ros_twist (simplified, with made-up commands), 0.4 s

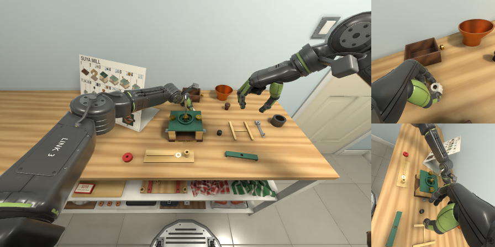R 427 -213 243, 0 1 -100, 43 90 1, 40, tips 15 19 124, 24 74 125, 7 75 125, -10 41 66, -21 39 59. L 685 -36 22, 0 -42 -91, -100 0 0, 12, tips 15 -27 125, 15 -65 125, 6 -44 68, -10 -40 60, -21 -40 55. Base. Head 0 46. Camera 104 -2 497, 70 0 -72, 0 -100 0

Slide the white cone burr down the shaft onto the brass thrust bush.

right_twist: {linear: {x: 0.001, y: 0.000, z: 0.000}, angular: {x: 0.00, y: 0.00, z: 0.00}}
right_gripper: {position: 0.040}
right_thumb: {thumb_x: 0.000, thumb_y: 0.000, thumb_z: 0.000}
right_index: {index_x: 0.000, index_y: 0.000, index_z: 0.000}
right_middle: {middle_x: 0.000, middle_y: 0.000, middle_z: 0.000}
right_ring: {ring_x: 0.000, ring_y: 0.000, ring_z: 0.000}
right_little: {little_x: 0.000, little_y: 0.000, little_z: 0.000}
left_twist: {linear: {x: -0.011, y: 0.004, z: 0.088}, angular: {x: 0.00, y: 0.01, z: -0.07}}
left_gripper: {position: 0.000}
left_thumb: {thumb_x: 0.000, thumb_y: 0.000, thumb_z: 0.000}
left_index: {index_x: 0.000, index_y: 0.000, index_z: 0.000}
left_middle: {middle_x: 0.000, middle_y: 0.000, middle_z: -0.010}
left_ring: {ring_x: 0.000, ring_y: -0.001, ring_z: -0.006}
left_little: {little_x: -0.001, little_y: -0.001, little_z: -0.006}
cmd_vel: {linear: {x: 0.000, y: 0.000}, angular: {z: 0.000}}
head: {pan: 0.00, tilt: 0.00}
